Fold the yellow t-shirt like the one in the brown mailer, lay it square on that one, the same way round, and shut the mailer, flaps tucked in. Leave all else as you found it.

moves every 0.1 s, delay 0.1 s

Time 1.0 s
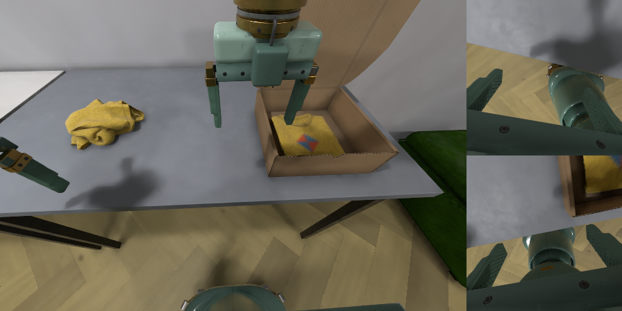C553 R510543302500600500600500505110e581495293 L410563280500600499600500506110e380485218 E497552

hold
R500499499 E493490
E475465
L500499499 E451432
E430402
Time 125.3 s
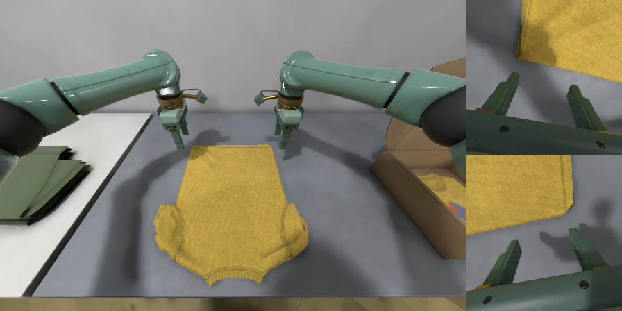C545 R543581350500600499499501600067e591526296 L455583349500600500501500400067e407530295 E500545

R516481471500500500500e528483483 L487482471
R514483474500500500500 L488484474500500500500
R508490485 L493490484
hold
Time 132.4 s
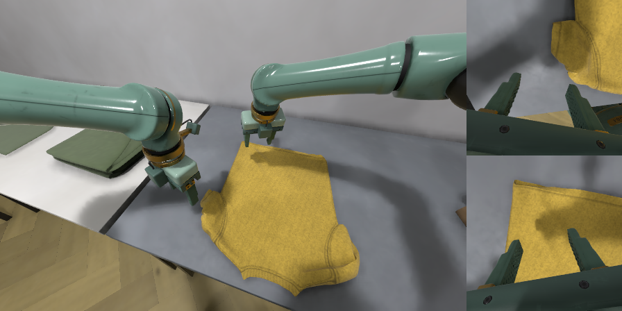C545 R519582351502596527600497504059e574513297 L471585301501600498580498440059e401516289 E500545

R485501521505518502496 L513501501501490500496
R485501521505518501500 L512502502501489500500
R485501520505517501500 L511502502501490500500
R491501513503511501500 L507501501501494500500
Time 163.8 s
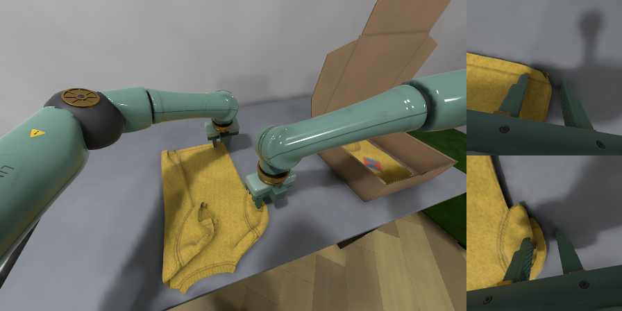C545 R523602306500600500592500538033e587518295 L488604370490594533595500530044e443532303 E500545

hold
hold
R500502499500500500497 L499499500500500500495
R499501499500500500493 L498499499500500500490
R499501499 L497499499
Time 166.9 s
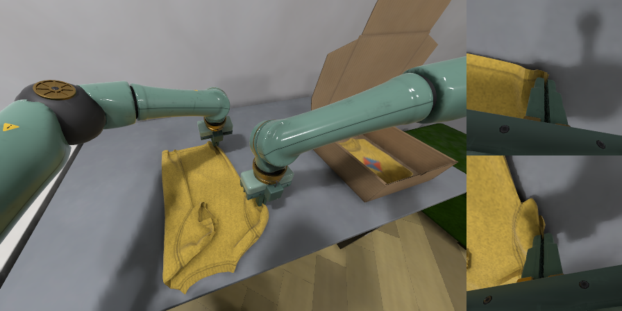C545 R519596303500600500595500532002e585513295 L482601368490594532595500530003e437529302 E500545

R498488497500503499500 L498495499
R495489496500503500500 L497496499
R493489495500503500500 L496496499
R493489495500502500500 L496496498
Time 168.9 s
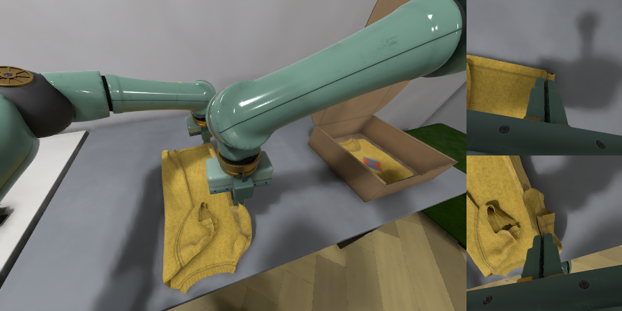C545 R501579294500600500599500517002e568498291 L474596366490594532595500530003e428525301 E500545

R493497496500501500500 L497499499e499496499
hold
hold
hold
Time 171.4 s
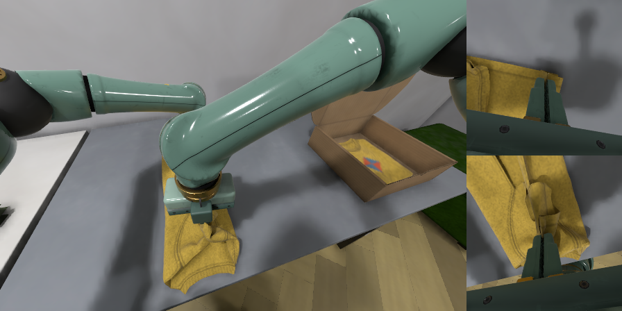C545 R483586286491600499598509516002e553502294 L467598364490594532595500530003e421524299 E500545

R489509495500500503500 L496502498
R489509494500500503500 L496501498
R489509494 L496501498
R489509495500500502500 L496502499
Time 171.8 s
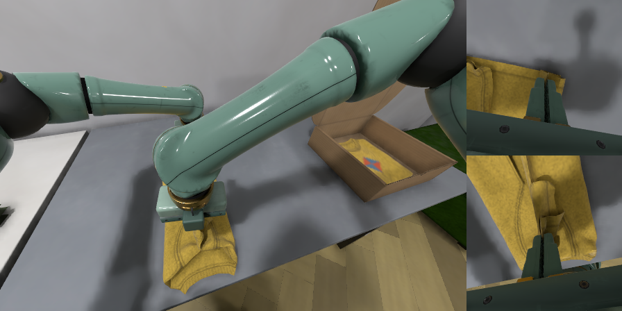C545 R478590284488599498598512516002e549505294 L466598363490594532595500530003e420524299 E500545

R490508495500500502500 L496502499
R494504496
R498501498
L500499499
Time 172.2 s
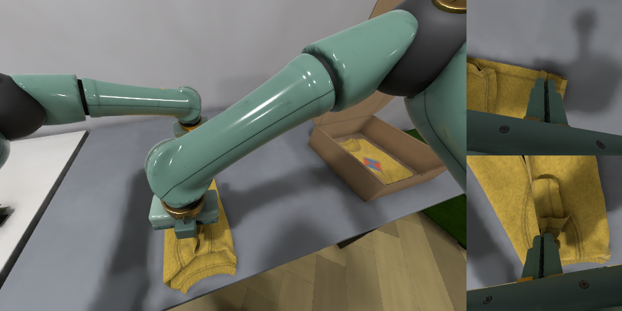C545 R475592282487599498598513516002e546506295 L465599363490594532595500530003e419524299 E500545

hold
L500500500501500500500
R504498500 L500499500501500498500
R507496502 L500499500502500496500
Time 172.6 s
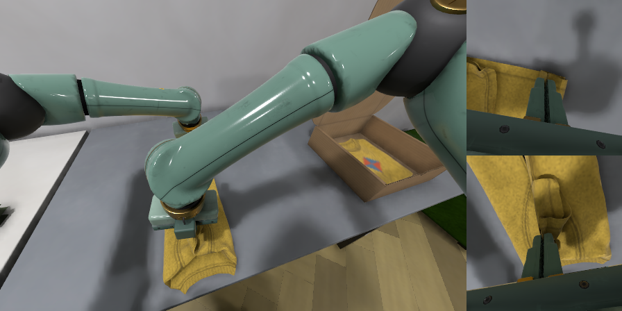C545 R476592283487599498598513516002e547506295 L465599363491594533595499530003e418524299 E500545

R509495503 L501499500502500495500
R509495503 L501500500502500495500
R509495503 L501500500502500495500
R509495504 L500499500502500495500
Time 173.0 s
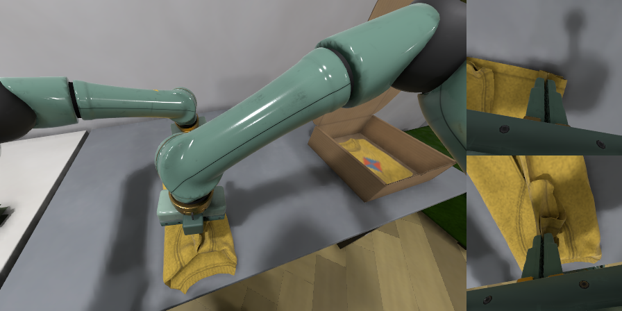C545 R480590284487599498598514516002e551505295 L465599363498593535595491530003e414525297 E500545

R509495504 L501499500501500495500
R509496503 L500499500502500495500
R504501501499500501500 L500500500502500494500
R498506499 L499501499502500493500
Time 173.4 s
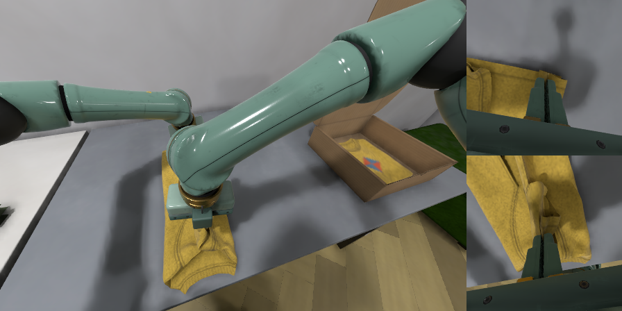C545 R482590286486599497598514516002e555505295 L465599363506592538594482530003e410526296 E500545

R495509499500500502500 L498501499502500493500
R494509498500500502500 L498500499503500493500
R495509498500500502500 L499500499503500493500
R495508498500500502500 L499501499502500494500
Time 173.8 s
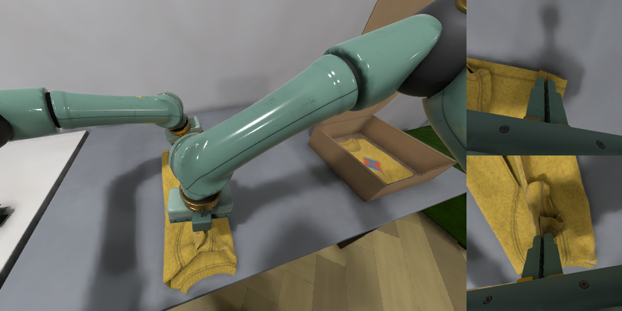C545 R480594285484599497597517516002e553508296 L464600363515590541591471529003e405529294 E500545

R496507499 L499501499501500496500
R496506499500500502500 L499500500
R497506498 L499500500
R498505498500500502500 L498500499
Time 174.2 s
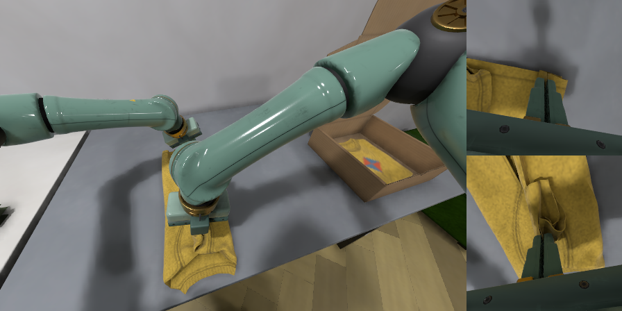C545 R479596285482598497597519516002e552510297 L464600363517589541591469529003e403530293 E500545

R497505498499500502500 L498501499
R497505499499500502500
hold
hold
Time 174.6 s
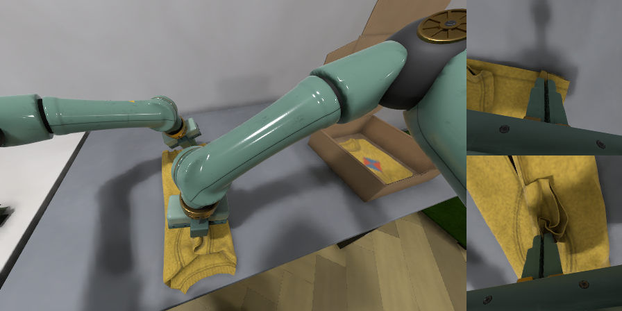C545 R478598285480598496596521516002e552512298 L463601363517589541591469529003e402530293 E500545

R500500499 L500499499
hold
R501499500
R506493502501500498500 L502498500499500502500
R511488505501499496500 L505496501499500505500
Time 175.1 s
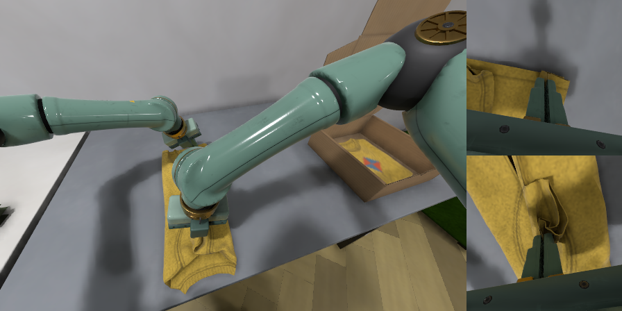C545 R479597285480598497597520516002e553511298 L464601363516590541591470529003e403530293 E500545

R514485507501498495500 L507494501499500506500
R515485507501498495500 L507494501498500506500
R514485507501498495500 L506495501498500506500
R514486507501498495500 L507495501498500505500
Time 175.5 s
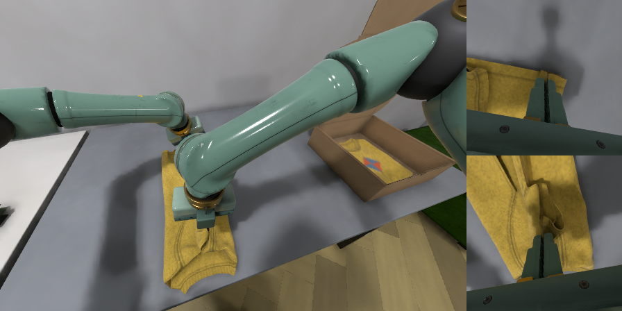C545 R485591288487599498597513519002e556506296 L466599363509592539593479530003e409527296 E500545

R514486507501499495500 L507495502498500505500
R514486507501499496500 L507495501498500506500
R515490507500499496500 L507497501499500506500
R517496506500498497500 L507498502499500505500
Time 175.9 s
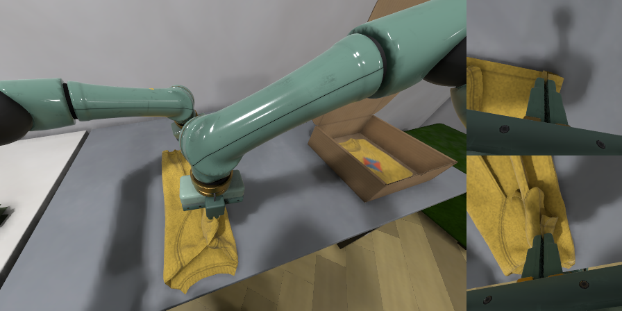C545 R490586291492600499597508521002e560503294 L469597364502593537594486530003e416525298 E500545

R518499507501499497500 L507499502498500504500
R517499507501499497500 L508499502498500504500
R517498506501499497500 L508499501499500505500
R517499506 L508499501499500505500
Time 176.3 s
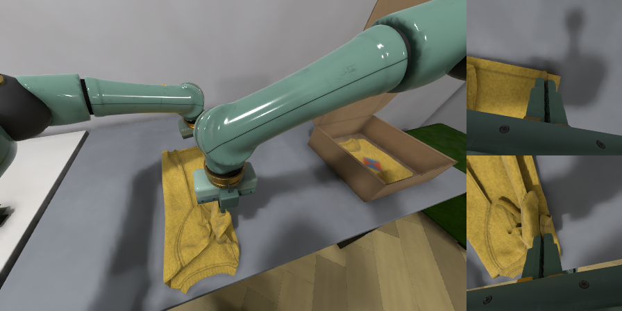C545 R497586294497600499597504523002e565502294 L472597365496594534595493530003e423525300 E500545

R517499507500499498500 L508498502499500505500
R517500506500498497500 L507499502499500504500
R515503505 L506500502
R513507504501498499500 L505501501500500501500
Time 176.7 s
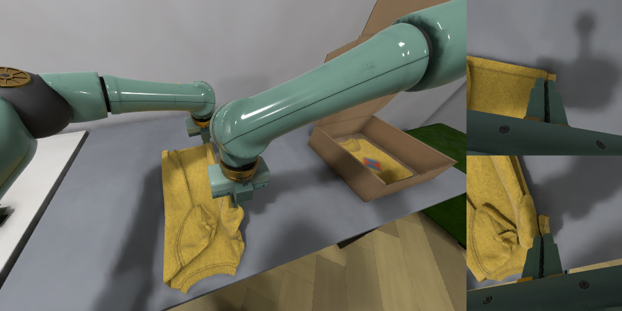C545 R504586296500600500597500525002e571502294 L475597366490594533595499530003e429525301 E500545

R512509505500497500500 L505502501
R512509505500497500500 L505502501e507499501
R511509504500498500500 L505502501
R510509503500498499500 L504501501
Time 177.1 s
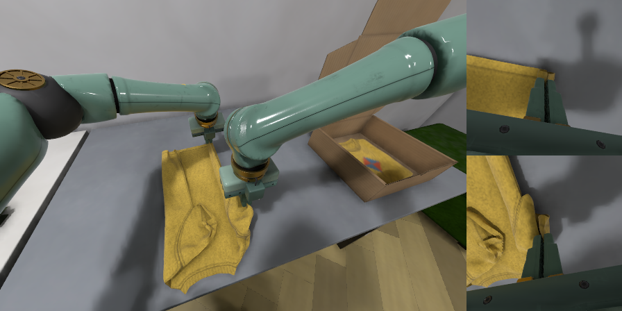C545 R509589299500600500596500528002e575506294 L477597367490594533595500530003e431525301 E500545

R507505502 L503500500
hold
hold
hold
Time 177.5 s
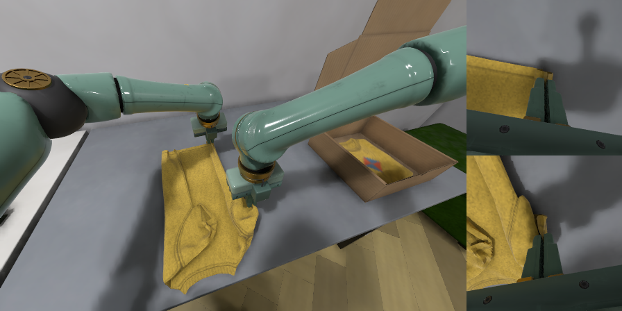C545 R512591299500600500596500530002e576507295 L478598367490594533595500530003e432526302 E500545

hold
R496501499 L499500499
R492502498 L497500498
R490503497 L495500498
R490503496501500501500 L495499499
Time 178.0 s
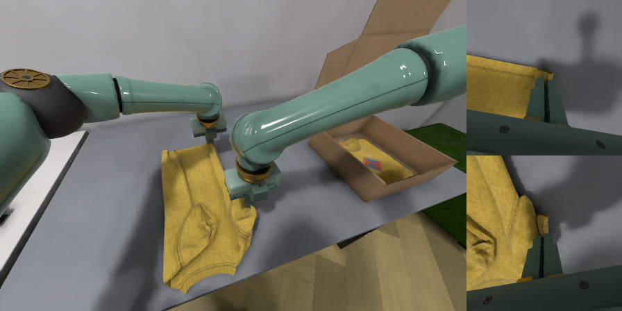C545 R509592299501600500596500530002e574507295 L477598367490594533595500530003e431525301 E500545

R489501496500500502500 L495499498500500499500
R488499495500501502500 L494498497501500497500
R486498495499502502500 L493499497501500496500
R486497495499502502500 L493499497501500497500
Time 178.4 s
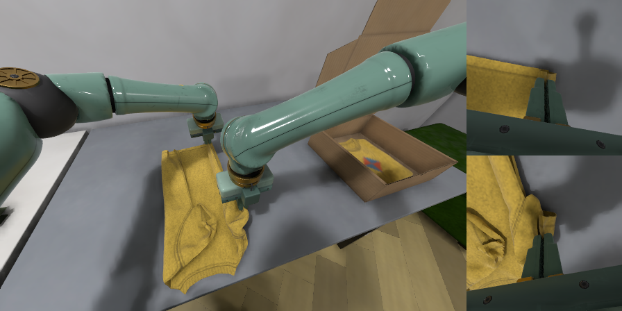C545 R504592297498600500596502528002e570507296 L474598366493594534595496530003e426525301 E500545

R487497495499501503500 L494499498501500497500
R487498495500501503500 L494499498501500497500
R487498495500502502500 L493499497501500497500
R487498495500502502500 L493499497501500496500
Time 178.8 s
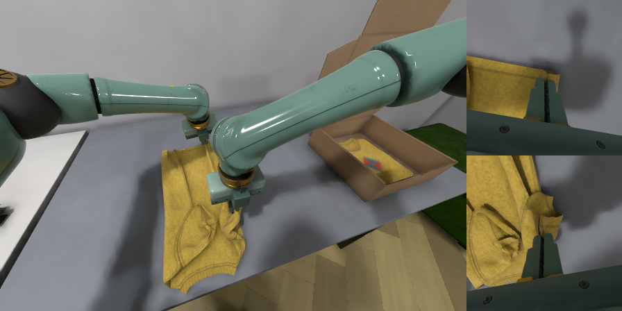C545 R499592296495600499596505526002e567507296 L472598365497594535595492530003e421525299 E500545

R486499495499502503500 L493499497501500496500
R486502495499502504500 L493501497501500496500
R486503495499501505500 L493502498502500496500
R486503494499501504500 L493501498502500495500
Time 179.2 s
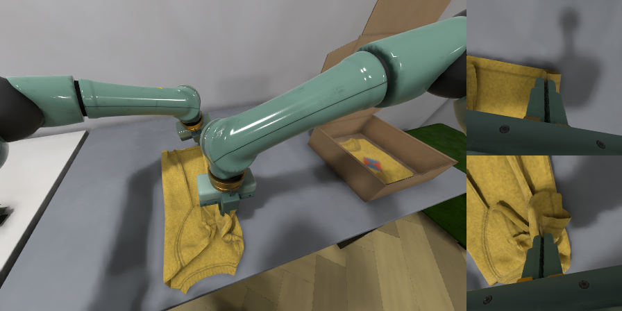C545 R493592294490600498597510523002e564509297 L469598364502593536594486530003e415525298 E500545

R486502494499502504500 L493501497502500495500
R486502495499502504500 L493501497501500495500
R488503495499501504500 L495502498501500496500
R490505496499500504500 L496502498501500496500
